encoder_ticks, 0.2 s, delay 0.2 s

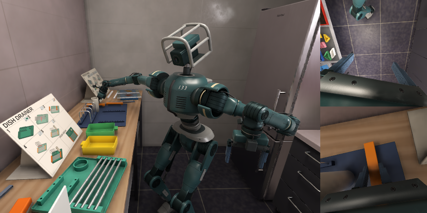R joints 106 104 -120 50 -70 48 -27, 241 -837 45, 42 -27 -86, -54 -84 0, 30. L joints 114 120 -91 133 -85 113 -131, 197 459 172, 0 0 -100, -57 82 0, 110. Torso joints 364. Base. Camera 822 661 604, -63 -69 -35, -75 66 3
3249,3234,684,2622,1257,2600,1736,30,3346,3415,1012,3559,1083,3330,554,110,364,0,0,2048

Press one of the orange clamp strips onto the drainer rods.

3175,3257,903,2668,1139,2714,1797,0,3346,3415,1012,3559,1082,3330,553,110,364,0,0,2048
